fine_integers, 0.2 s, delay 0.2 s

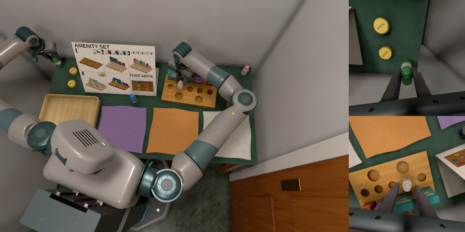R 617 -99 103, 0 0 -100, 22 97 0, 44. L 507 628 94, 18 11 -98, -50 87 0, 31. Base. Camera 57 -270 1161, 32 12 -94, 35 -94 0
61731,-9907,10271,-3546,-31188,-24,4397,50710,62779,9386,-7599,28350,807,3101,0,0,0

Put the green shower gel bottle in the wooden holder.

63707,-13737,14230,-3605,-31783,68,4396,46489,58130,14728,-7669,29103,553,2855,-1,-5,-4
